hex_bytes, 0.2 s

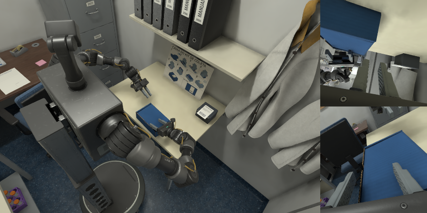R 27 1045 717, -70 26 67, 72 22 66, 70. L -29 1007 933, 63 53 -57, 67 0 74, 19. Base. Camera 1138, 4 77 64, 100 -5 0

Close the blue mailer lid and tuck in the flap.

8C77CC7948008008005CC800800800800800800D4D800800800
